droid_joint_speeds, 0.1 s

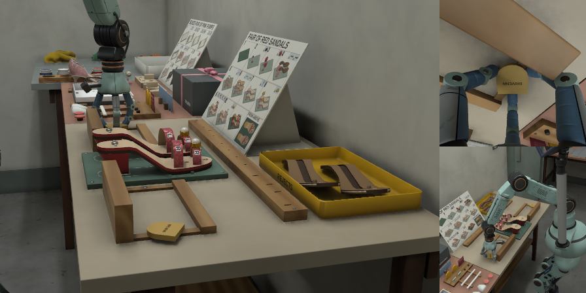R joints -44 46 98 -10 31 -37, 348 369 18, 0 0 -100, 0 100 0, 49, tips 0 -33 146, 27 16 146, -28 16 146. Torso joints 280. Base. Camera 192 -1171 377, 28 92 -27, 96 -28 1

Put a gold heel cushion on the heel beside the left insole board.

[-0.01, -0.16, 0.07, 0.02, 0.09, -0.01, 0.76, 0.000, 0.000, 0.000, 0.009, 0.002, 0.005, 0.000, 0.000, 0.000, 0.000, 0.000, 0.000, 0.00]
